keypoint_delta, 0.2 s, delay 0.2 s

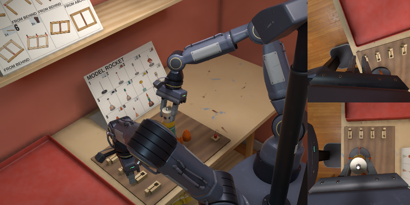R -22 926 1118, -23 94 -26, -75 0 66, 39. L -159 978 864, 0 100 1, -36 -1 93, 17. Base. Camera 1167, -5 61 79, 100 8 0

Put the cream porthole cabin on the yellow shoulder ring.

R500501500511499490489499510 L500500500 B500500500
